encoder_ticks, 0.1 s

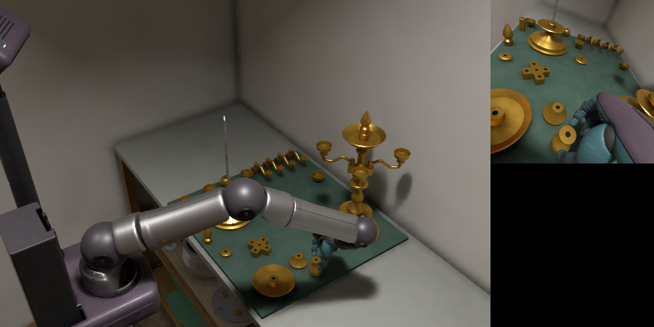R joints 28 71 10 49 27 79 -98, 612 -131 74, -26 9 -96, 34 94 0, 24, tips 15 19 125, 15 73 126, 6 44 74, -10 40 66, -21 40 59. Torso joints 773. Base. Camera -157 -1001 1258, 42 69 -59, 84 -54 -3
2372,2856,2162,2606,2354,2948,932,24,15,19,125,15,73,126,6,44,74,-10,40,66,-21,40,59,773,0,0,2048

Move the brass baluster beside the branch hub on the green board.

2373,2861,2162,2613,2353,2939,926,24,15,19,125,15,73,126,6,44,73,-10,40,66,-21,40,59,773,0,0,2048
